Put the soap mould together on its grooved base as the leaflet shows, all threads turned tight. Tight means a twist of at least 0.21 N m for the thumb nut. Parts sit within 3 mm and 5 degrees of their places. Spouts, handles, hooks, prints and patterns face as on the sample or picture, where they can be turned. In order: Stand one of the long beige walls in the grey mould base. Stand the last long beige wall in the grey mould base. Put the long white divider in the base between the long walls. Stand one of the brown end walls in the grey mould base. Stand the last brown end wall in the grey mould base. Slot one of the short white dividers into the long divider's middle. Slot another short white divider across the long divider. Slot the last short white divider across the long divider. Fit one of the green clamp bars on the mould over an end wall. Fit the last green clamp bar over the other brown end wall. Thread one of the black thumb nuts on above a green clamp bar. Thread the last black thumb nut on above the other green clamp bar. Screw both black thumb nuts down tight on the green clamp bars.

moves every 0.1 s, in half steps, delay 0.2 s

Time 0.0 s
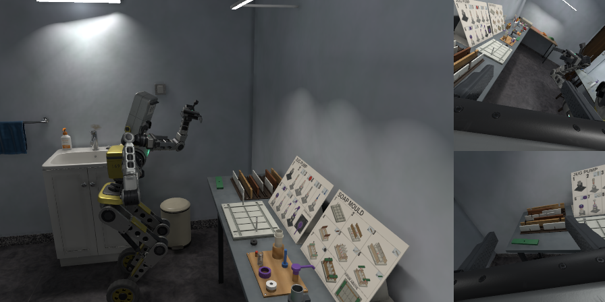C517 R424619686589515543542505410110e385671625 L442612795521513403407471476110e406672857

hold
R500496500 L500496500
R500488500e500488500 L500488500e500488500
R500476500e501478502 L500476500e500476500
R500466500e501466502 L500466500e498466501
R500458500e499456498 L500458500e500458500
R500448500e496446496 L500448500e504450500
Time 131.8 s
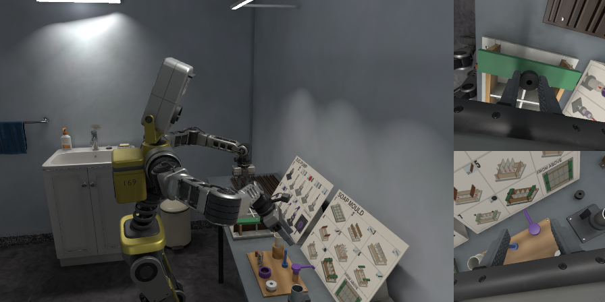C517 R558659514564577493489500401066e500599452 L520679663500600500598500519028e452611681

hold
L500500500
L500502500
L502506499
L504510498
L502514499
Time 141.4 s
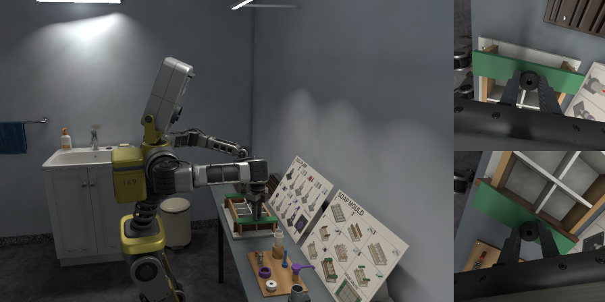C517 R534682594500600501556499583029e526602527 L521682662499600500598501519028e453613680

hold
R500504500500536500500 L500504500499546498500
R500504500500572500500e498492505 L500504500499592498500
R500504500500586500500 L500504500499610498500
R500504500500588500500 L500504500499612498500e503490501
R500504500500588500500 L500504500499612498500
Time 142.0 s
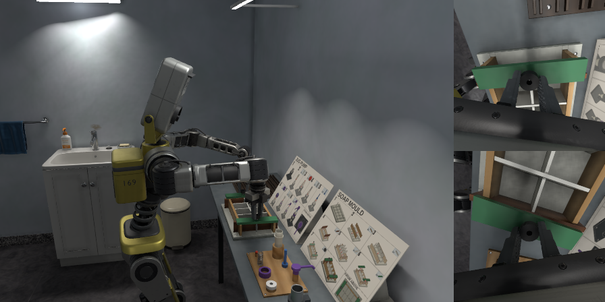C517 R534682594500600500585499552029e526601527 L521682662500600500594500466028e453613680

R500504500500588500500 L500504500499612498500
R500504500500588500500 L500504500499612498500
R500504500500586500500 L500504500499610498500
R500504500500586500500 L500504500499610498500
R500504500500588500500 L500504500499612498500
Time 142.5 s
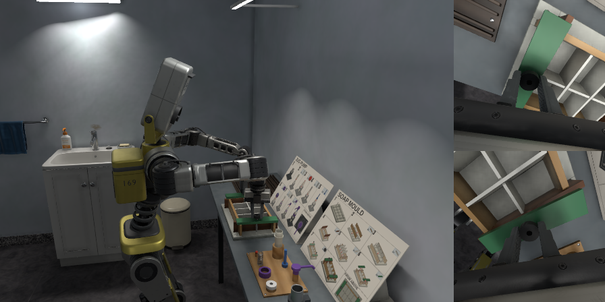C517 R534682594501600500597499474029e526600528 L521682662500600500518500402028e453611680

R500504500501588502500 L500504500500612500500
R500504500501588502500e498488505 L500506500500610500500
R502504499500588500500 L500506500498610501500
R500504500500588500500 L500506500498612501500
R502504499500586500500 L500506500500612500500
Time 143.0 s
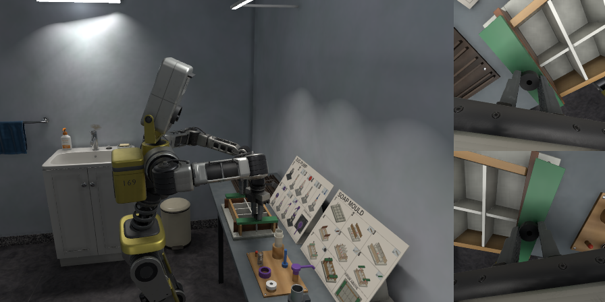C517 R534682594500600500547500412029e525597529 L521682662500600500425500434028e453611680

R502504499500586500500 L501506502500612500500
R502506499500588500500 L501506502498612501500
R502506499500588500500 L501506502500610500500e500496500
R502506499500586500500 L501506502500610500500
R502506499502586499500 L501506502500612500500
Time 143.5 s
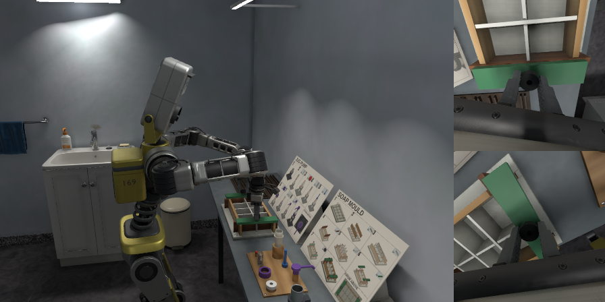C517 R534682594500600500476500403029e525596530 L521682662500600500402500522028e453611680

R502506499502588499500 L501506502500612500500
R502506499501588502500 L501506502500610500500
R502506499501588502500 L501506502500610500500
R502506499500580500500 L501506502500604500500
R502504499500550500500 L501506502500566500500
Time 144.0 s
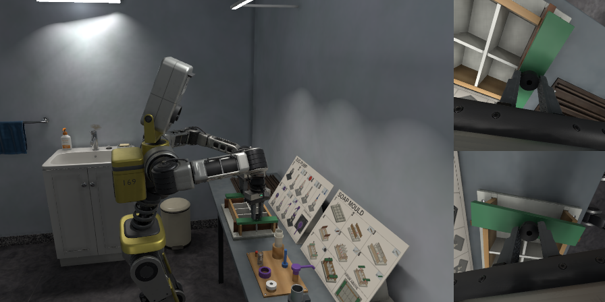C517 R534682594500600500409500459029e524594531 L521682662500600500479500598028e453610680

L501506502500524500500
R502504499500504500500
hold
hold
R501500502 L501502502
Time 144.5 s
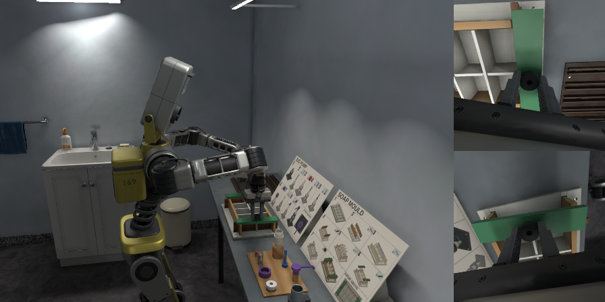C517 R534682594500600500402500480029e524593531 L521682662500600500508500600028e453610680

hold
hold
hold
R500500500 L500500500
hold
hold
hold
R500500500500500500511 L500500500500500500511
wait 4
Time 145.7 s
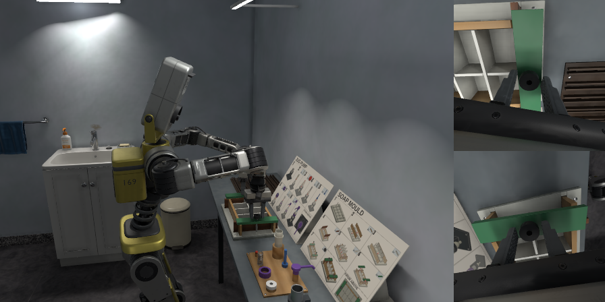C517 R534682594500600500402500480040e524593531 L521682662500600500508500600039e453610681

R500502500500470500500 L500502500500472500500
R502504499499426498500 L500504500500430500500
R502504499499400498500 L501504502500404500500
R500500500500392500500 L500500500500396500500
R500500500500392500500 L500498500500396500500
R499500498500392500500 L500500500500396500500
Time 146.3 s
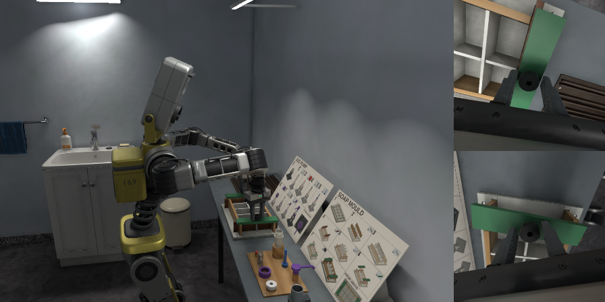C517 R534683594500600500428500431040e525595530 L521683663500600500455500590039e453611680

R499498498500390500500 L500500500500394500500
R500498500500390500500 L500500500500394500500
R500500500500390500500 L500500500500396500500e500498500
R500500500499392498500 L500498500500396500500
R501498502499392498500 L502498499500394500500
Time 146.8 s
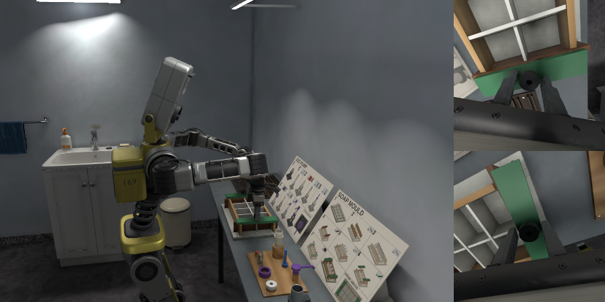C517 R534682594500600500522500402040e525598528 L521682662500600500401500512039e452612680

R500500500500390500500 L500500500500394500500
R500500500500390500500 L500500500500396500500
R500498500500392500500e500500500 L500498500500396500500
R500498500500392500500 L500500500500394500500e498498501
R500498500500390500500 L500500500500394500500
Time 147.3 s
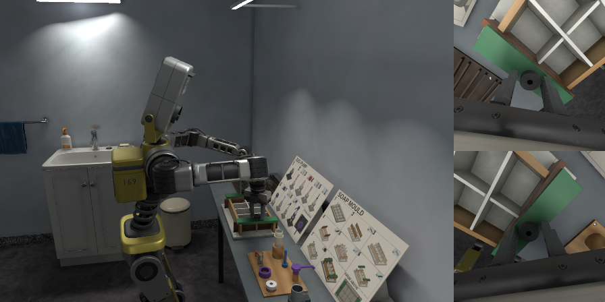C517 R534682594500600500591500459040e526600527 L521682662500600500428500430039e452613680

R500500500500390500500 L500498500500396500500
R500500500500390500500 L500498500500396500500
R500500500500392500500 L500500500500394500500
R500500500499392498500 L500500500500394500500
R500500500499390498500 L500500500500396500500
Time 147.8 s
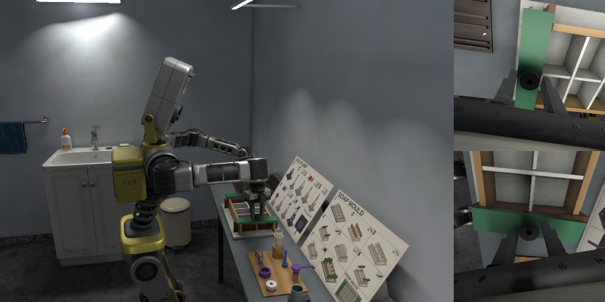C517 R534682594500600501576499565040e526601526 L521682662500600500529500404039e452613680

R500498500500390500500 L500498500500396500500e498498501
R500498500498392501500 L500498500500396500500
R500498500498392501500 L500498500500396500500
R500500500500418500500 L500500500500422500500
R500500500500464500500 L500502500500464500500
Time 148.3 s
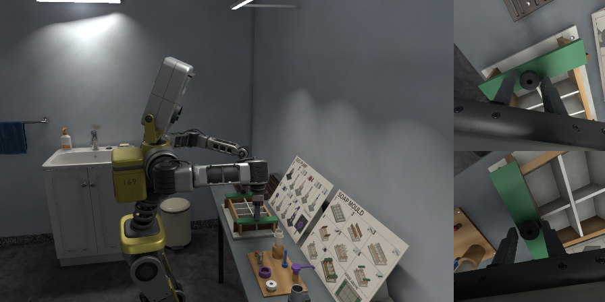C517 R534681594500600500493500600040e526602526 L521681662500600500593500462039e452614680

R500500500500492500500
L500500500
R500500500500500500461 L500500500500500500461
hold
hold
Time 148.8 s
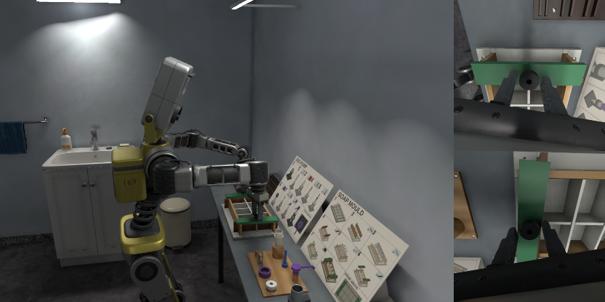C517 R534681594500600500458500591037e526603526 L521681662500600500600500497039e452614680

hold
R500500500500502500500 L500500500500502500500
R500500500500530500500e500490504 L500500500500528500500
R500500500500572500500 L500500500500570500500
R500500500500600500500 L500500500500596500500
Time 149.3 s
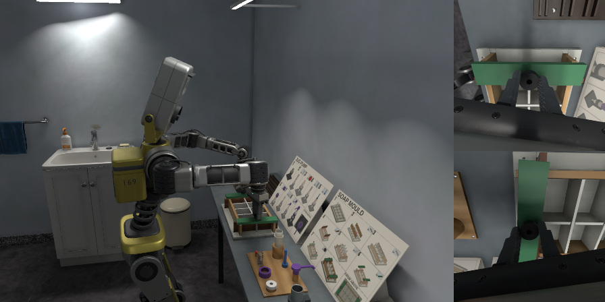C517 R534681594500600500466500594029e526602526 L521681662500600500599500489028e452614680

R500500500500608500500 L500500500500604500500e504488500
R500500500500610500500 L500500500500606500500
R500500500500610500500 L500500500500606500500
R500500500500608500500 L500500500500606500500
R500500500502608499500 L500500500500604500500
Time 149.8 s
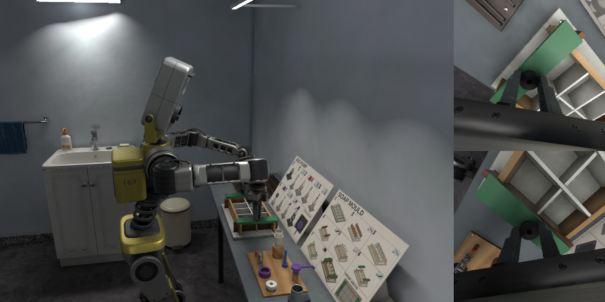C517 R534681594500600500560500580029e526601527 L521682662500600500548500412028e452613680

R500500500502610499500 L500500500500604500500
R500500500500610500500 L498500501500606500500
R500500500500610500500e498488505 L498500501500606500500
R500500500502610499500 L498500501500606500500
R500500500500608500500 L498500501500604500500
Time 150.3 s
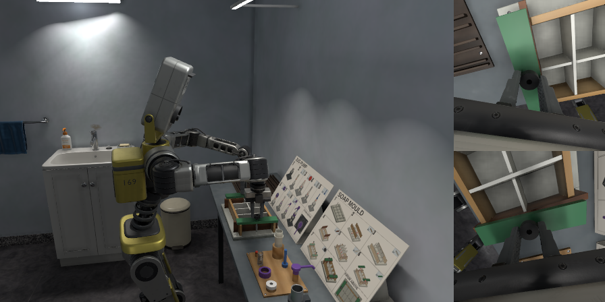C517 R534681594500600500600500500029e526600527 L521682662500600500462500408028e453613680

R500500500500608500500 L499500503500604500500
R500500500500610500500 L499500503500606500500
R502500499500610500500 L499500503500606500500
R502500499500610500500 L499500503500604500500e503490501
R502500499500610500500 L501500502500604500500
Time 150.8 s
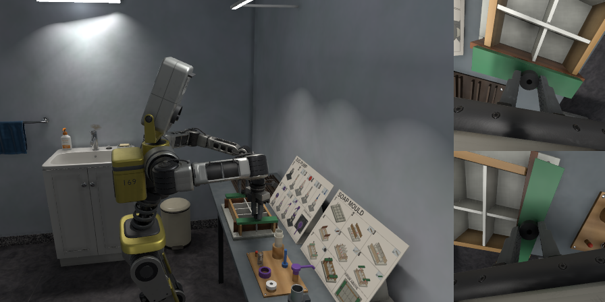C517 R534681594500600500543500410029e525598528 L521682662500600500400500491028e453612680

R502500499500610500500e497486508 L501500502500606500500
R502500499500610500500 L501500502499606498500
R502500499500608500500 L501500502499604498500
R502500499500608500500 L501500502500604500500
R502500499500610500500 L501500502499606498500
